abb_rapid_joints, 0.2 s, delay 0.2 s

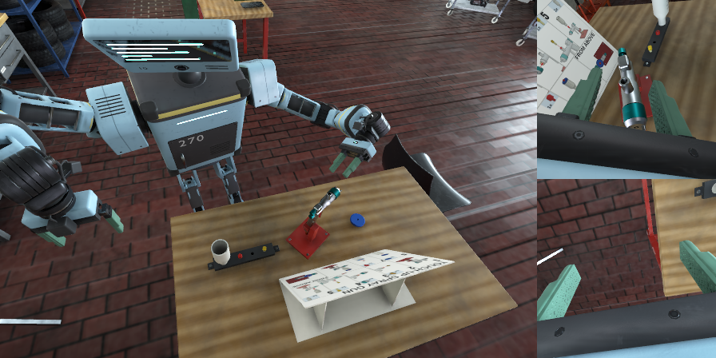R joints -6 134 34 96 -50 89 -142, 437 -359 368, -1 0 -100, 18 98 0, 110. L joints 41 56 5 99 -65 84 -81, 470 349 263, 30 -86 -42, -88 -8 -47, 53. Torso joints 473. Base. Camera 846 -139 907, -54 31 -78, 46 89 3
T_ROB_R: MoveAbsJ [-5.9,133.6,34.1,96.4,-50.4,89.1,-142.0], vmax, fine, tool0;
T_ROB_R: g_MoveTo 110.0;
T_ROB_L: MoveAbsJ [40.9,56.1,4.8,99.3,-65.0,83.9,-81.3], vmax, fine, tool0;
T_ROB_L: g_MoveTo 52.7;
Set_torso [473.4];
Set_base [0.0,0.0,0.0];

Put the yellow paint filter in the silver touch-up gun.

T_ROB_R: MoveAbsJ [-5.8,133.5,34.1,96.4,-50.4,89.1,-142.1], vmax, fine, tool0;
T_ROB_L: MoveAbsJ [62.5,51.8,-19.9,108.9,-81.9,83.6,-41.4], vmax, fine, tool0;
Set_base [0.0,0.1,0.0];
